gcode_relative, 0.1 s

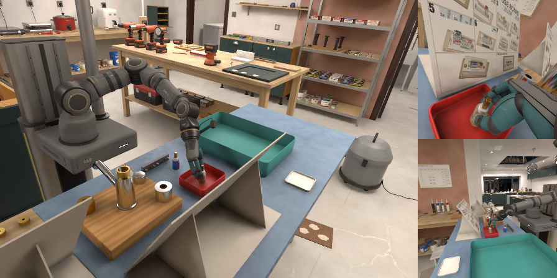R 557 145 45, 36 16 -92, 42 -91 0, 18, tips 12 24 104, 19 55 105, 6 54 104. Base. Camera 991 -430 560, -52 72 -47, 79 61 6

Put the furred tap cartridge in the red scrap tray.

G91 G1 X-0.1 Y-0.2 Z-2.0 A0.0 B0.0 C0.0 S3.0
